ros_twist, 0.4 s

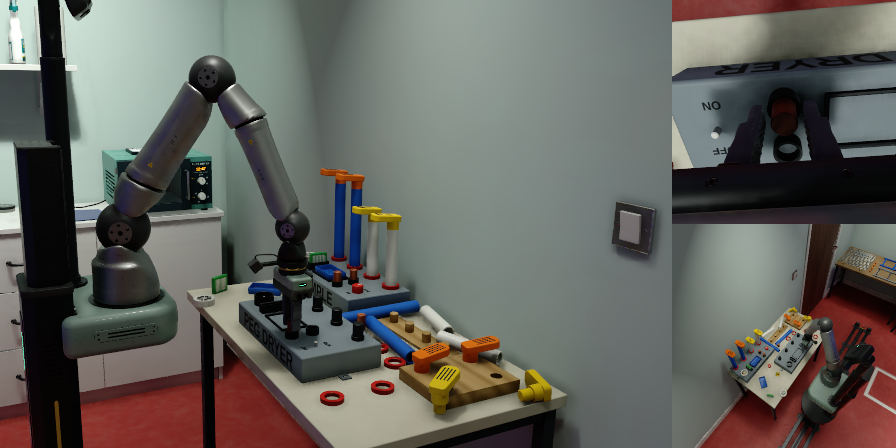R 367 -181 96, 0 1 -100, 0 100 1, 33. Base. Camera -244 -1531 662, 46 86 -22, 88 -47 2

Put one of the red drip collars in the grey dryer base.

twist: {linear: {x: 0.028, y: -0.056, z: 0.097}, angular: {x: 0.00, y: 0.00, z: 0.00}}
gripper: {position: 0.033}
cmd_vel: {linear: {x: 0.000, y: 0.000}, angular: {z: 0.000}}
